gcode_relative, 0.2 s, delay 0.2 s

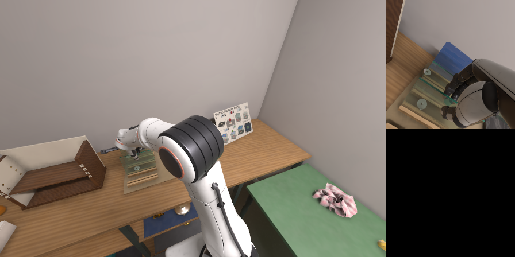R 663 263 181, 6 0 -100, 100 1 6, 14, tips 21 48 177, 34 84 178, 9 84 178, -14 57 94, -30 55 84. Base. Camera 24 127 791, 76 -28 -59, -35 -94 0

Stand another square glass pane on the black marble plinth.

G91 G1 X0.0 Y0.0 Z0.0 A0.0 B0.0 C0.0 S0.0
M100 (thumb) 0.1 3.0 -0.4
M100 (index) 0.1 -3.7 -0.4
M100 (middle) 0.0 -3.3 -0.4
